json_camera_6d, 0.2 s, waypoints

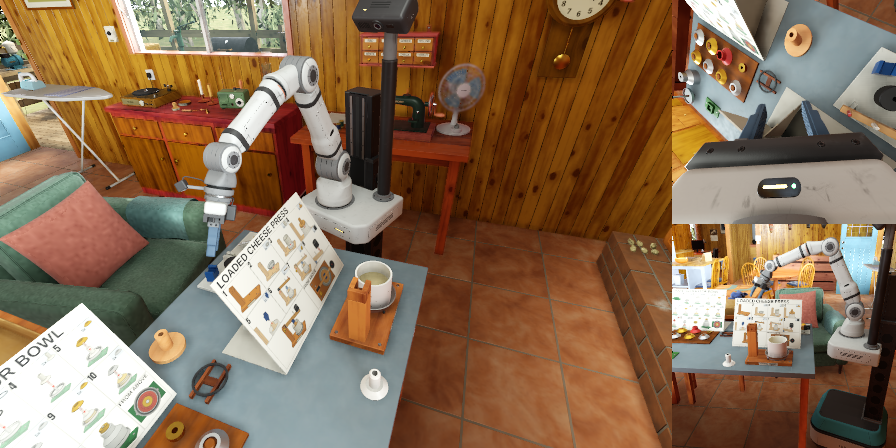R -306 61 849, -16 98 13, -23 -17 96, 50. Base. Camera 789, -4 -82 -58
{"arm": {"position": [-0.306, 0.061, 0.849], "rotation": [-0.961, -0.121, -0.249, -0.227, -0.165, 0.960], "gripper": 0.050}, "base": [0.000, 0.000, 0.000]}

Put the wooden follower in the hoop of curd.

{"arm": {"position": [-0.342, 0.109, 0.859], "rotation": [-0.903, -0.168, -0.395, -0.358, -0.213, 0.909], "gripper": 0.050}, "base": [0.000, 0.000, 0.000]}
